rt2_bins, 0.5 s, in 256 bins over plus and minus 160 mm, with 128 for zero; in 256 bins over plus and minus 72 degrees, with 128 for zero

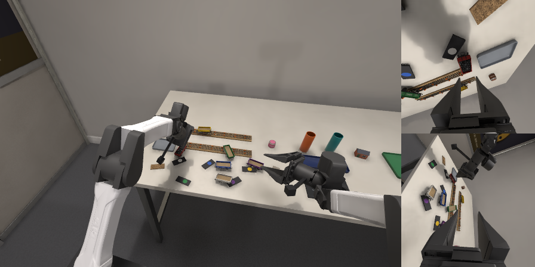R 526 -67 192, 50 84 -19, 42 -4 91, 44. L 631 294 74, 62 8 -78, 13 97 20, 34. Camera 35 23 714, 72 20 -66, 27 -96 0

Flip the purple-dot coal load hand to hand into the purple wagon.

0 128 128 128 128 128 128 106 116 59 141 115 120 128 1
